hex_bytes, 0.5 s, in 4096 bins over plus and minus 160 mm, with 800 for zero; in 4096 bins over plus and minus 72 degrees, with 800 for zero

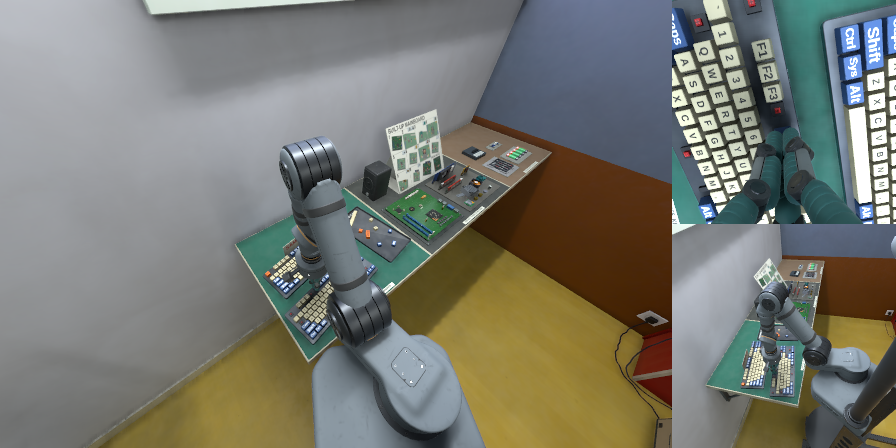R -71 751 383, -1 100 1, -98 -1 19, 2. Base. Camera 791, 0 74 67, 100 0 0

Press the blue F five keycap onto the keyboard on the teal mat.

7DB7E06F480B8057FEC43800800800
